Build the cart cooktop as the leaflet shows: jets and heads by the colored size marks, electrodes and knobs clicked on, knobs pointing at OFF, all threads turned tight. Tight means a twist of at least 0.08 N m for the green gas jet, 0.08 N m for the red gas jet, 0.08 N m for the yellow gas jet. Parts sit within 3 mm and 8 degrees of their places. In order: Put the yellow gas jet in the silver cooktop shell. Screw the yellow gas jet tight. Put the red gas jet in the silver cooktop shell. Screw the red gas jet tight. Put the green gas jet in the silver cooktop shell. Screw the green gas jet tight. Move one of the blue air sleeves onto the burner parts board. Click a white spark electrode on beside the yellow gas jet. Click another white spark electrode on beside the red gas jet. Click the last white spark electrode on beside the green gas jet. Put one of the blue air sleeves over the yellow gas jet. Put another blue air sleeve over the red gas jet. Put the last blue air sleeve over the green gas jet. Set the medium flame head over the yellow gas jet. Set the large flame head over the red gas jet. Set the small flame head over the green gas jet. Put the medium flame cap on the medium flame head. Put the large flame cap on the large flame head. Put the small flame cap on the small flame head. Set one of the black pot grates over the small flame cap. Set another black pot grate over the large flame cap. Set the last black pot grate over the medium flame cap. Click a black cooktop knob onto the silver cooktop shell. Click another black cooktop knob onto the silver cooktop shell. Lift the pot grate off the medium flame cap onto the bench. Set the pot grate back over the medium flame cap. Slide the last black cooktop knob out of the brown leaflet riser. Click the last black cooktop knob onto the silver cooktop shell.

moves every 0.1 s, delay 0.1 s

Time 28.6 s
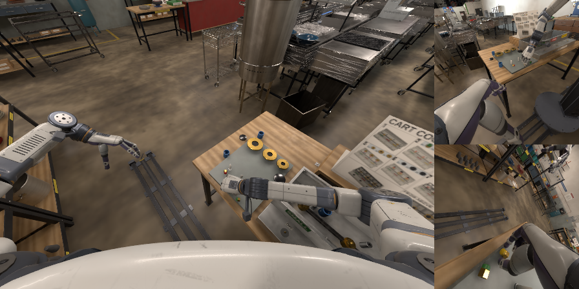C552 R515674315508597524405500532013t515528625i516567626m506544575r490540566l478539560e610603275 L403628331523587456411500454096t515512623i521394624m504394625r487393622l472396602e366578264 E500552

Rt501505500
Rt501506500i500494500
Rt501505500i501491499
Rt501505499i501492498m500500499r500500499l500500499
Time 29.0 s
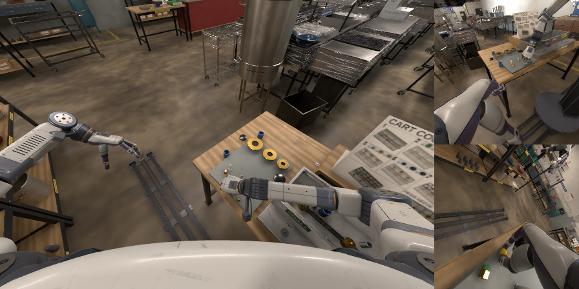C552 R515673315508597525405500532007t515532625i515563627m506544575r490540566l478539560e611603275 L403628331523587456411500454096t515512623i521394624m504394625r487393622l472396602e367578264 E500552

R501501500500500500500t501512496i502486495m500500497r500500497l501500498
Rt502518493i503481492l501500497
Rt502519493i503482493m500500497r500500497
R501495500t502519493m500500497r500500497l501500497
